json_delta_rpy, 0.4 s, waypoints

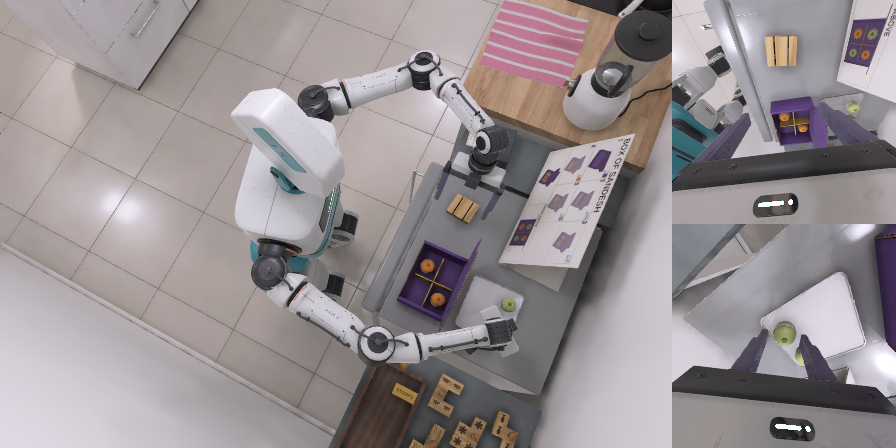R 683 -213 889, 25 18 -95, -58 81 0, 60. L 494 84 1051, -9 -33 -94, 97 -25 -1, 128. Base. Camera 366 -411 2388, -15 26 -95, 97 22 -9

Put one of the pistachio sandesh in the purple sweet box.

{"right": {"position": {"x": 0.2, "y": 0.0, "z": -13.0}, "rotation": {"roll": 0.0, "pitch": -0.5, "yaw": -0.1}}, "left": {"position": {"x": 0.0, "y": 0.0, "z": 0.7}}}
